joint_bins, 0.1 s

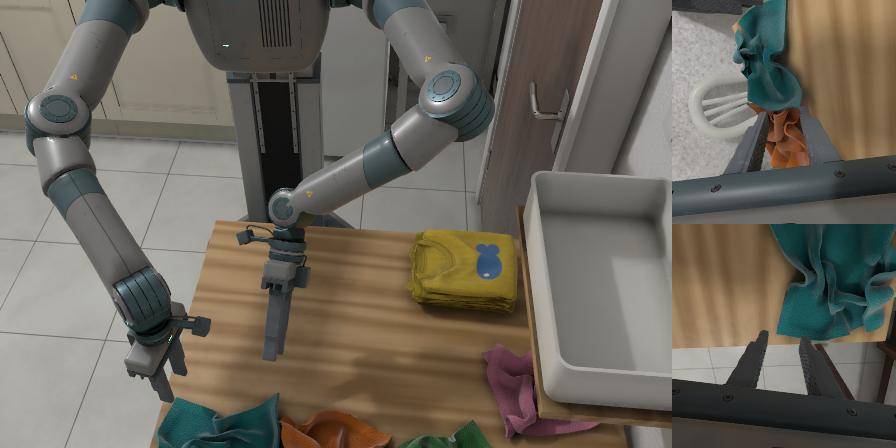R joints 85 11 -110 50 100 -71 -36, 770 -116 88, 0 0 -100, 97 -26 0, 44. L joints 92 21 -125 104 28 -56 16, 720 62 120, 69 -13 -71, -70 13 -70, 43. Torso joints 765. Base. Camera 1388 198 1184, -68 -2 -74, -2 100 -1

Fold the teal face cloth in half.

128 128 128 128 128 128 128 88 128 128 128 128 128 128 128 87 122 128 128 128
